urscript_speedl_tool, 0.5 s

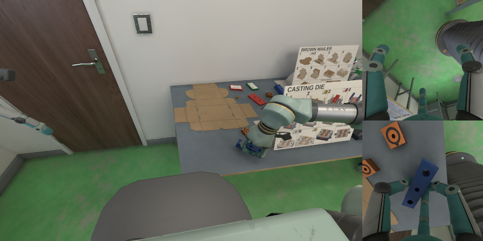R 298 504 280, 0 100 0, -60 0 -80, 19, tips 0 -32 147, 10 8 142, -3 8 143. L -423 260 187, 0 100 0, 99 0 14, 142, tips 0 82 147, 71 -41 147, -71 -41 147. Base. Head -8 48. Camera 562, 0 74 67, 100 0 0

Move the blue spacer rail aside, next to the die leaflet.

speedl(in_tool([0.162, -0.057, -0.009, -0.01, 0.00, -0.80]), a=5) # right
rq_move(247) # right
set_thumb([0.000, 0.002, -0.001]) # right
set_index([0.004, -0.001, 0.001]) # right
set_middle([-0.005, -0.002, 0.001]) # right
speedl(in_tool([-0.001, 0.001, -0.001, 0.00, 0.00, 0.00]), a=5) # left
rq_move(0) # left
set_thumb([0.000, 0.000, 0.000]) # left
set_index([0.000, 0.000, 0.000]) # left
set_middle([0.000, 0.000, 0.000]) # left
set_base([0.000, 0.000, 0.000])
set_head([0.00, 0.00])
